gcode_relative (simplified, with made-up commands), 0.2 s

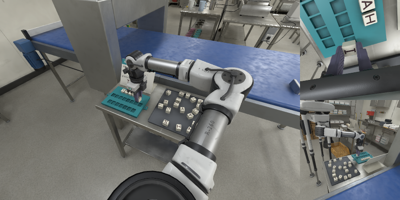R 743 81 71, 1 1 -100, 87 -49 0, 25. Base. Head 2 46. Camera 251 3 559, 70 2 -72, 3 -100 0

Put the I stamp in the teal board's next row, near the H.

G91 G1 X7.5 Y12.9 Z-5.5 A-0.1 B0.0 C3.9 S0.0
